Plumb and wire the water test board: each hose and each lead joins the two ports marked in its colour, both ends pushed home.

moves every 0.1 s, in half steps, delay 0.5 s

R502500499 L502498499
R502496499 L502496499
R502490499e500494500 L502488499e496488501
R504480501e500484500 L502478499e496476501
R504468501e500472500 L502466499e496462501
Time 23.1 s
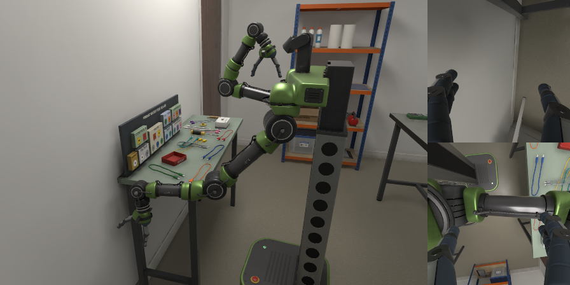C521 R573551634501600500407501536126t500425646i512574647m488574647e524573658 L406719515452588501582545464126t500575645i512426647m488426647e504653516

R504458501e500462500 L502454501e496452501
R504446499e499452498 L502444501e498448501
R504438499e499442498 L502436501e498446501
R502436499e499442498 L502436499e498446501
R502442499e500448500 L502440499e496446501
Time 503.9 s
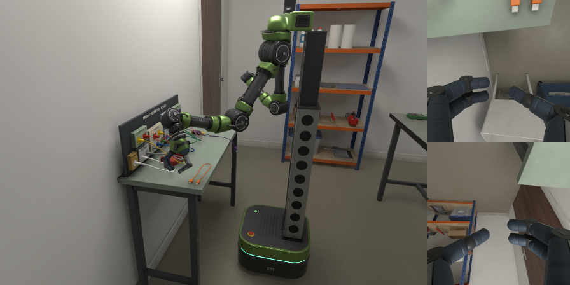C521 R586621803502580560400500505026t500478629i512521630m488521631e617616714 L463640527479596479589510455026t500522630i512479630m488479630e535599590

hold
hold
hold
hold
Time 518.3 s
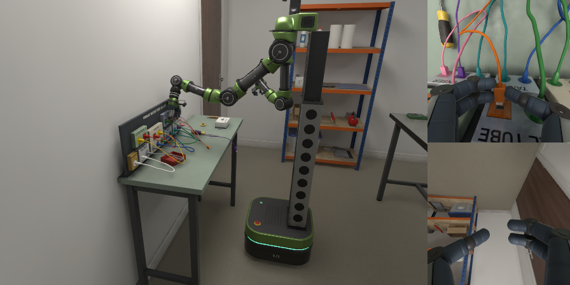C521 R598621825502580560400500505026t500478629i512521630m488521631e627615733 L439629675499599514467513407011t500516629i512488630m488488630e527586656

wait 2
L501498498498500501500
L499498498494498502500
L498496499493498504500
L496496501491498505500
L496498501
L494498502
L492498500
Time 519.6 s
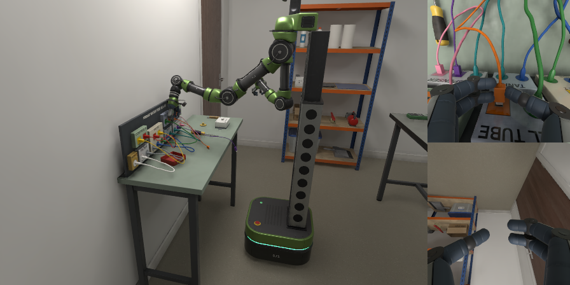C521 R598621825502580560400500505026t500478629i512521630m488521631e627615733 L438628675497600509467508406011t500516629i512488630m488488630e527586658

L490498501t500491495i500510493m500507496
Li500510494
hold
Lt500492496
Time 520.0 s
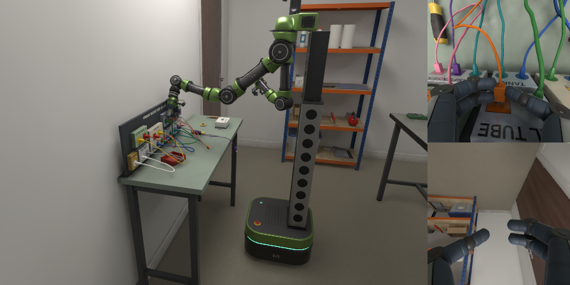C521 R598620825502580560400499505026t500478629i512521630m488521631e627615733 L437628675497600509467507406011t500516629i512488630m488488630e525584658

hold
L490498503t500487492i500514491m500512493
L487498504t500485491i500515491m500513493
L481498506t500485491i500516490
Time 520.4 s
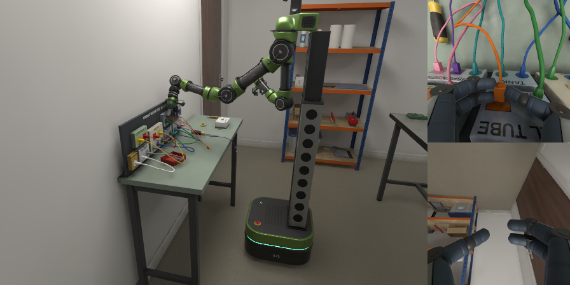C521 R598620825502580560400500505026t500478629i512521630m488521631e627616733 L436628675497600509467507406010t500515628i512488629m488488630e524583658

L477496507
L475496507t500484489i500514493m500513492
hold
L487496504
L496498501
L504498499
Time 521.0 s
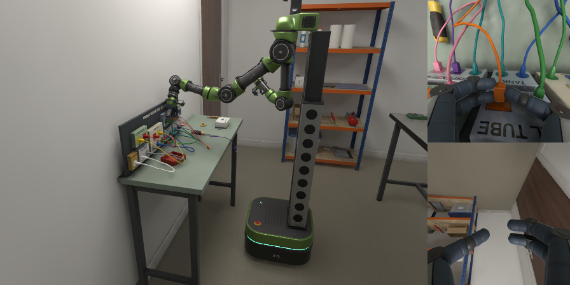C521 R598620825502580560400499505026t500478629i512521630m488521631e627616733 L436628675497600509468507406009t500515627i512488629m488489630e523582659

L508498498
L506498498
L500498500
L496496501
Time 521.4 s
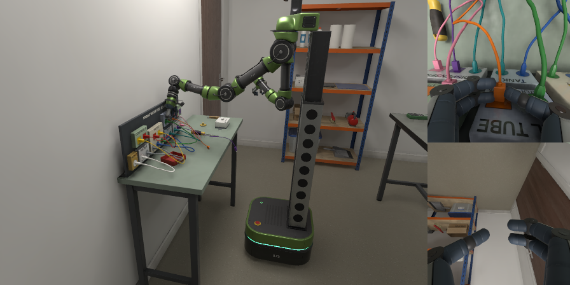C521 R598620824502580560400499505026t500478629i512521630m488521631e627616733 L435629676497600509468508406009t500515627i512488630m488489630e523582659

hold
hold
hold
hold
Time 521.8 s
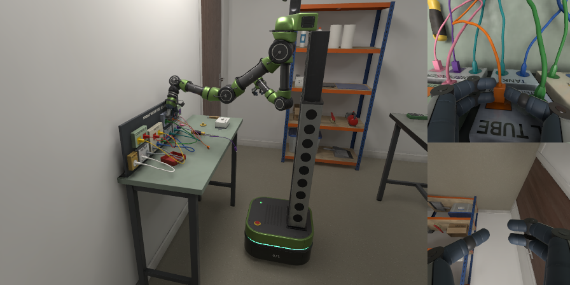C521 R597621825503580560400500505026t500478629i512521630m488521631e627616733 L435629676496599509467508406009t500515627i512488630m488489630e524583658

R482502503508496500500 L498498501t500492496i500507497m500507497
R460504512516492499500 L499498498t500501500i500501500m500501500
R428508530523492501500 Lt500501500i500499500m500499500
R399510545526494503500 Lt500502500i500497500m500498500
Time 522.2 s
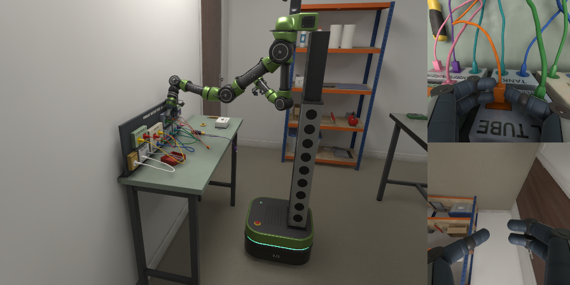C521 R598620825502580560400500505026t500478629i512521630m488521631e627616733 L435629676497600509467508406009t500515627i512488630m488489630e524583658

R372512540528496510500 L501498498t500503500i500496500m500497500
R356512520529496520500 L503492497t500506500i500492500m500493500
R354512485525496536500 L510474493t500505501m500492500
R362510458520496552500 L523456485t500502501m500492500
